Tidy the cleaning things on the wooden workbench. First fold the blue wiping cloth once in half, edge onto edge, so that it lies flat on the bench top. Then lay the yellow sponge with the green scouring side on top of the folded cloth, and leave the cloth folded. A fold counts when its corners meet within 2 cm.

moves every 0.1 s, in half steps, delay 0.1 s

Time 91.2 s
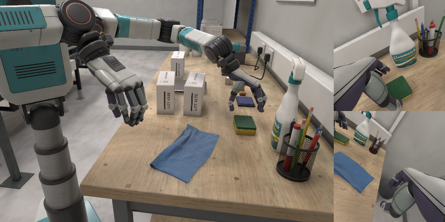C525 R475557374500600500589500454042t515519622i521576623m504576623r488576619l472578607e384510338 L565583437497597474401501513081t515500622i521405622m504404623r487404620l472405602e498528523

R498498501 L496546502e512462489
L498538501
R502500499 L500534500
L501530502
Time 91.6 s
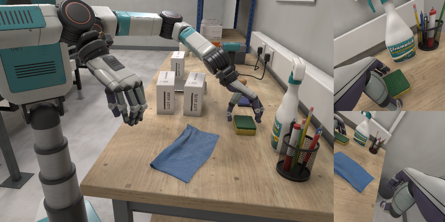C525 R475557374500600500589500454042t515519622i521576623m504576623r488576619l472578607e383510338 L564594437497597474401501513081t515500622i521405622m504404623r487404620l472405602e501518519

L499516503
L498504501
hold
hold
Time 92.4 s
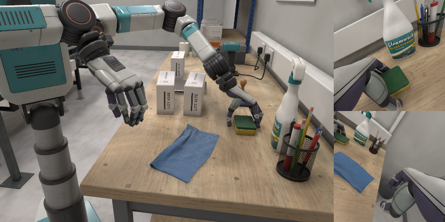C525 R475557374500600500589500454042t515519622i521576623m504576623r488576619l472578607e383510338 L564597437497597474401501513081t515500622i521405622m504404623r487404620l472405602e503514516

Lt500490500i500510501m500509500r500509500l500508503
Lt500489500i500509501m500511500r500511500
Lt500496500i500503500m500500499r500504500l500506502
Li500505500m500499500r500504500l500505501
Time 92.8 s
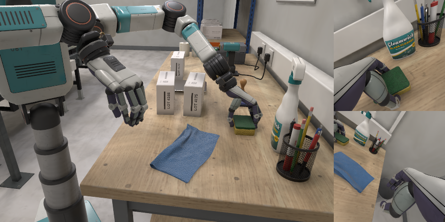C525 R475557374500600500589500454042t515519622i521576623m504576623r488576619l472578607e383510338 L564597437497597474401501513061t515491622i521415623m504414623r487415620l472414605e503514516

L500488500t500498500i500505500m500499500r500505500
L500470500i500505500m500502500l500503501
L498456501t500495500i500505500m500503500r500505500l500503501e478576535
R499498503 L496454500t500494499i500505500m500503500r500505500e479566525
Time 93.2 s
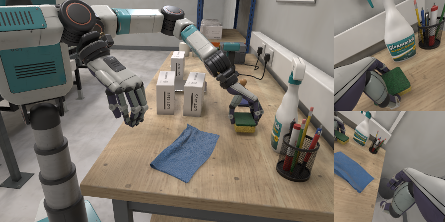C525 R475557374500600500589500455042t515519622i521576623m504576623r488576619l472578607e384510338 L564591437497596474401501513060t515491622i521418623m504414623r487419620l472419606e499523521

L497466504i500505500m500503500l501503501e487534514
L501482497500500500500t500494499i500505500m500503500r501504500e498508501
R499500498 L501496497t500495500i500505500r501504500l500503500
Lt500495500i500505500m500502500r500504500
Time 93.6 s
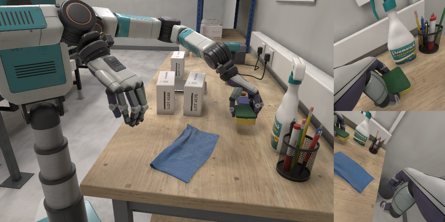C525 R475557374500600500589500454042t515519622i521576623m504576623r488576619l472578607e384510338 L564587437497597474401500513054t516488622i521421623m504417623r487421620l473421607e498527523

Li500505500m500502500r500504500l500502500
Lt500496499r500504499l500502501
L491492496500502500500
L479482491m500501500r500504500
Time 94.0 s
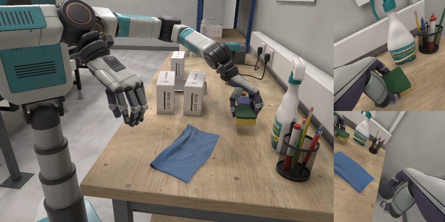C525 R475557374500600500589500454042t515519622i521576623m504576623r488576619l472578607e383510338 L564587437497597474401500513052t516488622i521422623m504419623r487424620l472424607e498527522

L457480476500506500500t499498500
L435484456500512500500r500503500l500501500
L421486443500516500500
L415488437500518500500m500501500r500503499l500502500
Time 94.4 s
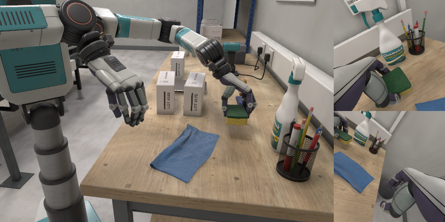C525 R475557374500600500589500454042t515519622i521576623m504576623r488576619l472578607e384510338 L553583429495597475402500519052t516488623i521423623m504419623r487425620l472425608e498528523

L416490434500520500500t499496499e532396458
L421494434500520500500e528392443
L421496431498520501500i500504500r501503500
L421492431498518501500
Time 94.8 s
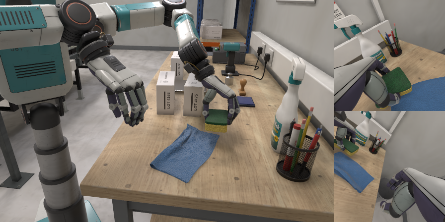C525 R475557374500600500589500454042t515519622i521576623m504576623r488576619l472578607e384510339 L533581413492597475406501535051t516488623i521423623m504420623r487425620l472426608e505505510

L425504434501518502500
L432522439501516502500
L454542457498512501500m500501500
L478558480
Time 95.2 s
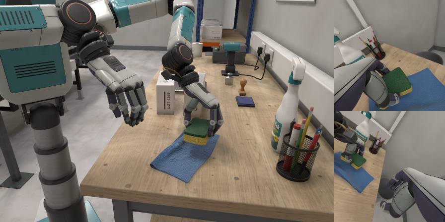C525 R475557374500600500589500454042t515519622i521576623m504576623r488576619l472578607e384510338 L520585401489597477411500545051t516488623i521423623m504420623r488426620l472426608e508498497

L495556496r500503500
L500540504l500501500
R498498501 L499522503500500500500
hold
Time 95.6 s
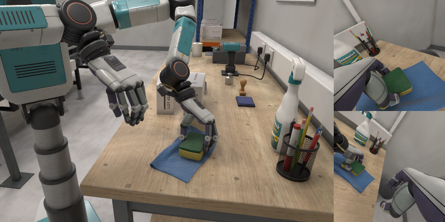C525 R475557374500600500589500455042t515519622i521576623m504576623r488576619l472578607e384510338 L519595401488597477411500546050t516488623i521423623m504421623r487426620l472426608e510502490

R498500496
hold
hold
hold
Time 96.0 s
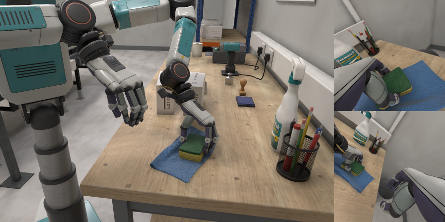C525 R475557374500600500589500454042t515519622i521576623m504576623r488576619l472578607e383510338 L519596400488597477411500546050t516488623i521423623m504421623r487426620l472427608e511502489

hold
L503498501
hold
hold
hold
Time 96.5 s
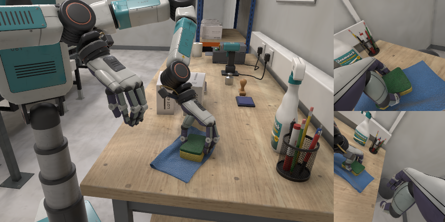C525 R475557374500600500589500454042t515519622i521576623m504576623r488576619l472578607e383510338 L519596400488597477411500546050t516488623i521423623m504421623r487426620l472427608e511502489

Lt499498499i500502500m500499500r500501500l500499500
R499498503 Lt499502500i500495500m500494500r500493500l500492499
Lt499507500i500488500m500489500r500485500l501487497
Lt499508499i500487499m500489500r500484499l500484496
